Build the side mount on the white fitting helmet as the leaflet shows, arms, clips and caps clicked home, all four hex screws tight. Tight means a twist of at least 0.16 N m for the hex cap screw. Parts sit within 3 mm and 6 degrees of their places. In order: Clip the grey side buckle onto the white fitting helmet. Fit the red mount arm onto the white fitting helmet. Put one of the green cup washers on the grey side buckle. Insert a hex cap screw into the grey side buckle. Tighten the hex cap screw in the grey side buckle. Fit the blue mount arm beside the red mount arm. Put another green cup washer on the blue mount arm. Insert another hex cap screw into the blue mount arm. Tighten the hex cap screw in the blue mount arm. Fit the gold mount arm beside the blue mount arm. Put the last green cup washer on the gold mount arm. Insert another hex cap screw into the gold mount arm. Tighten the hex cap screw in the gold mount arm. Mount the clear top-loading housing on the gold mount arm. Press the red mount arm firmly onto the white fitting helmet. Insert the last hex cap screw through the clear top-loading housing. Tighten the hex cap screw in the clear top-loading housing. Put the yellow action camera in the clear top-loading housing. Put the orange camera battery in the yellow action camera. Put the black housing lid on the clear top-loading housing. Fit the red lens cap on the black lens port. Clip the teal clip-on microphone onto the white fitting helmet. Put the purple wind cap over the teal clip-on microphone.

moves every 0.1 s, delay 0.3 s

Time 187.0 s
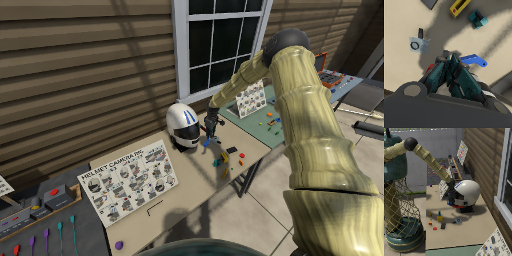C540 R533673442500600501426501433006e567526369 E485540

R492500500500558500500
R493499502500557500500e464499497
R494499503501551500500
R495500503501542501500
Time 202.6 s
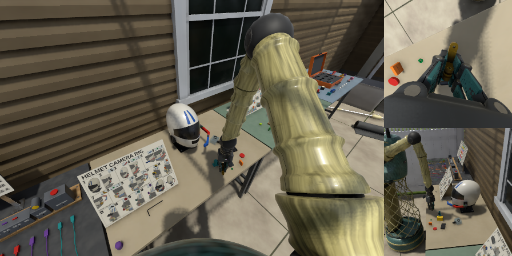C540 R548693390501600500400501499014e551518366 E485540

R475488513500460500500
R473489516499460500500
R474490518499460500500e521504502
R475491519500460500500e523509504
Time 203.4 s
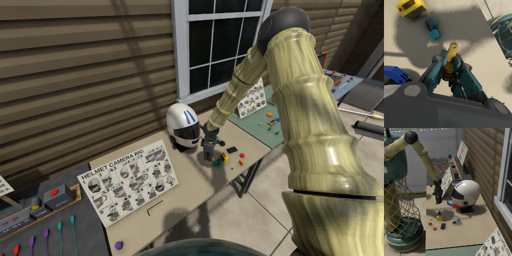C540 R526682402501600500470500405014e559515365 E485540

R480494519500464500500
R484496515500469500500
R488497511500477501500
R493498507500486501500
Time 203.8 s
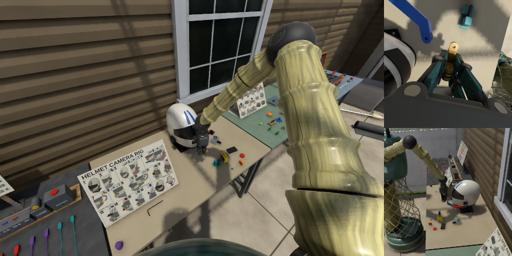C540 R516679411501600500530500405014e568522367 E485540

R496498503
R499500500500499500500
hold
hold
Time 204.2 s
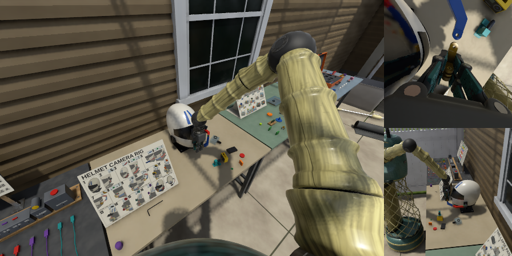C540 R511678416500600500557500418014e572527369 E485540

R500499500
hold
R500500500500499500500
Re502501500
R501501500
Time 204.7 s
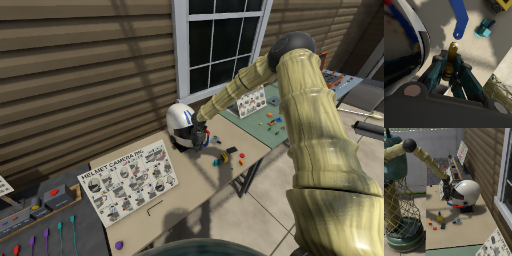C540 R511678416500600500557500418014e572528369 E485540

R503501501
R503500502
R502499502
R501499501501500499500
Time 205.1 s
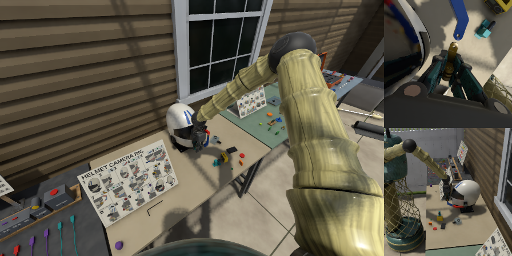C540 R512678416500600500558500419014e573528369 E485540

hold
hold
hold
R503500501
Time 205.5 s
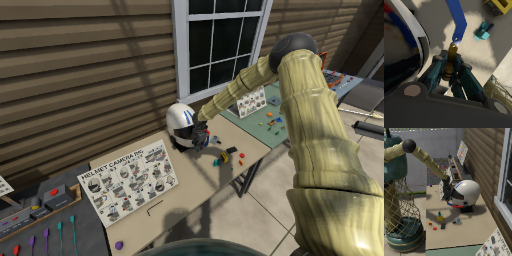C540 R513678417500600500558500419014e573528369 E485540

R505500503
R506500504
R506500504
R505500503
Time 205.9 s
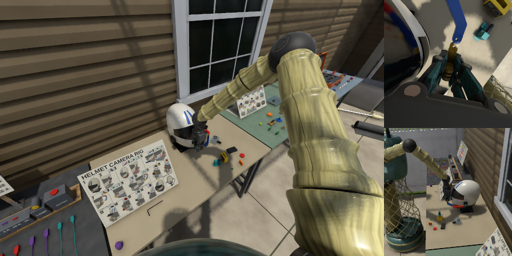C540 R513678417501600501558500419014e573528369 E485540

R503499502
hold
hold
R497500499
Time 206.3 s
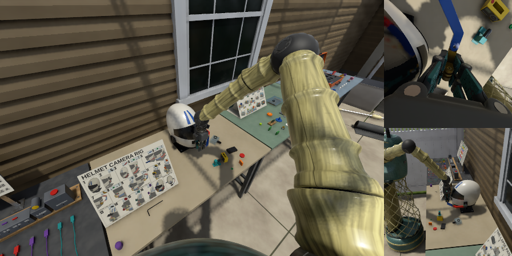C540 R516678419500600500558500418014e575529369 E485540

R495500497e498499500
R495499496e500500500
R496499496500499500500e499500500
Re497499500
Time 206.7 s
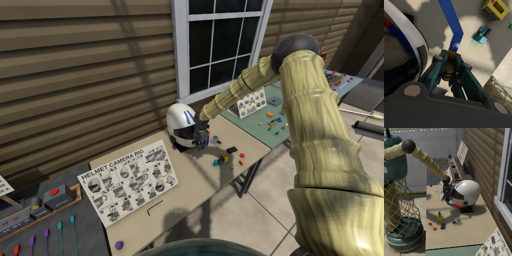C540 R515678419500600500557500418014e575529369 E485540

hold
hold
R498499497
R499499498500499500517
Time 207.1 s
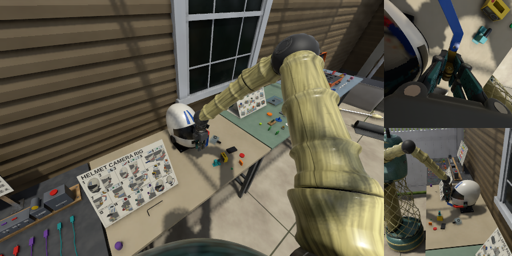C540 R515678418500600500557500418014e575529369 E485540

R499499499
hold
hold
hold
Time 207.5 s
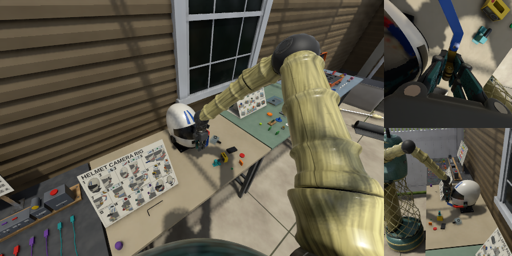C540 R515678418500600500557500418020e575529369 E485540

R500496499
R500490499
R499481499
R500474499
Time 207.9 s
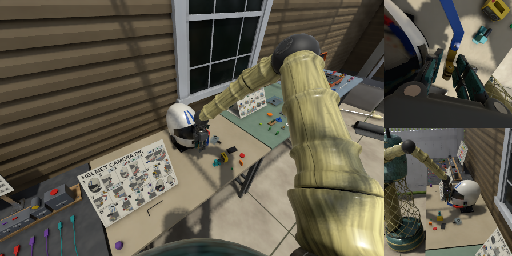C540 R515678418500600500558500418031e575529369 E485540

R507472498
R515475495500502500500
R526484490500504499500
R538494487500506499495e527488487
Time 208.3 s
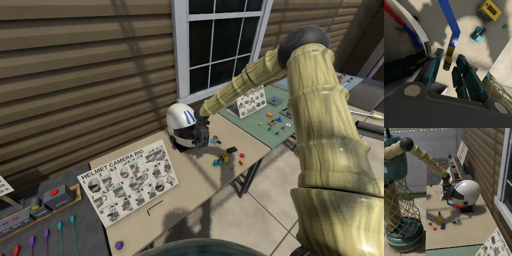C540 R516669418500600501558500419031e577524367 E485540

R548505483500508499500e532493487
R555513480500511499500
R552521481500515500500
R547529482500520500500
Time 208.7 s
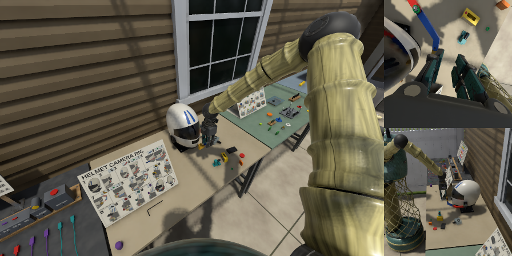C540 R529664413501600501552500415026e587517361 E485540

R540538486500523499500
R534543489500525500500e495517511
R528543492500524500500e495522513
R523538493500520501500e495522512
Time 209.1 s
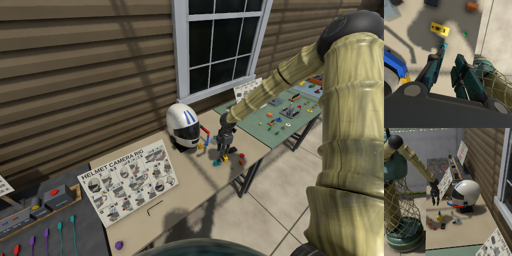C540 R548673406501600501533501405026e596516357 E485540

R517528495500513501500
R511516497500507500500
R505506498
R501501498500501500500
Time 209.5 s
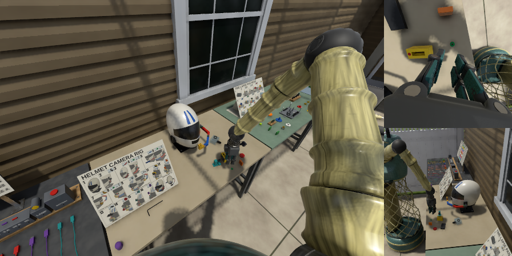C540 R562693401500600500496500400026e594525362 E485540

hold
hold
R499505500
R499510499
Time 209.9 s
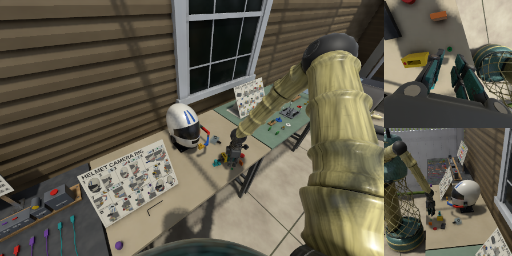C540 R565696401500600500491500400026e595528363 E485540

R499515499
R499518499
R499520499
R499519500
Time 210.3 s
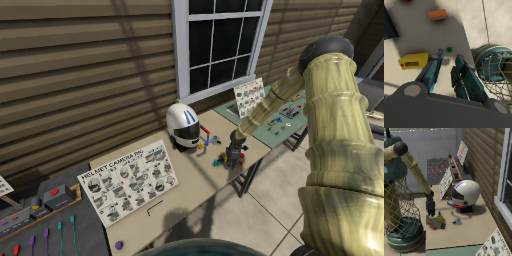C540 R565698401500600500491500400026e594529364 E485540

R500513500
R500508500
hold
hold
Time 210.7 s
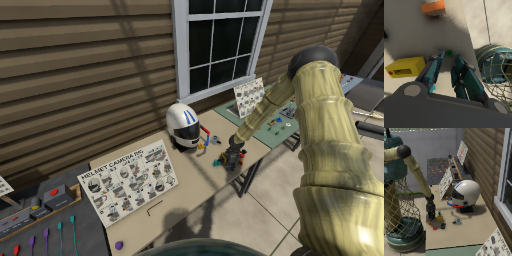C540 R565707400500600500491500400026e590536368 E485540

hold
R499500499
R499502499
R500503500
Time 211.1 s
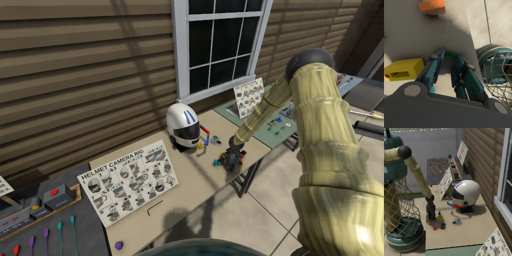C540 R565709401500600500491500400026e589538369 E485540

R500504500
R500505499
R500500500
hold
